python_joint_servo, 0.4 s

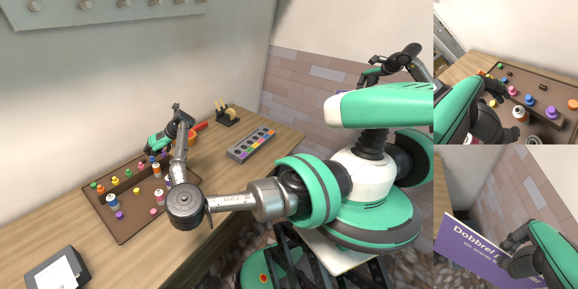R joints 130 87 -73 117 -95 106 -136, 395 -394 342, 0 0 -100, 94 -33 0, 0, tips 16 40 124, 24 52 126, 7 53 125, -10 43 56, -22 42 51. L joints 92 86 -73 103 50 -94 103, 498 546 162, 26 2 -97, -8 -100 -4, 50, tips 15 -14 124, 24 -79 126, 6 -80 125, -10 -41 66, -22 -39 60. Torso joints 212. Base. Camera -177 538 717, 72 -27 -63, -34 -94 2
right.servo_j([2.267, 1.520, -1.279, 2.046, -1.663, 1.856, -2.375])
right.gripper.move(0.000)
right.move_thumb(0.016, 0.040, 0.124)
right.move_index(0.024, 0.052, 0.126)
right.move_middle(0.007, 0.053, 0.125)
right.move_ring(-0.010, 0.043, 0.056)
right.move_little(-0.022, 0.042, 0.051)
left.servo_j([1.597, 1.494, -1.271, 1.805, 0.871, -1.639, 1.796])
left.gripper.move(0.050)
left.move_thumb(0.015, -0.014, 0.124)
left.move_index(0.024, -0.079, 0.126)
left.move_middle(0.006, -0.080, 0.125)
left.move_ring(-0.010, -0.041, 0.066)
left.move_little(-0.022, -0.039, 0.060)
torso.move(0.212)
base.move(0.000, 0.000, 0.000)

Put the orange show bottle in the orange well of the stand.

right.servo_j([2.268, 1.520, -1.278, 2.046, -1.663, 1.857, -2.375])
right.move_thumb(0.020, 0.059, 0.116)
right.move_index(0.021, 0.041, 0.121)
right.move_middle(0.006, 0.044, 0.120)
right.move_little(-0.021, 0.042, 0.051)
left.servo_j([1.533, 1.426, -1.296, 1.676, 0.828, -1.630, 1.961])
left.move_ring(-0.010, -0.041, 0.065)
left.move_little(-0.021, -0.039, 0.060)
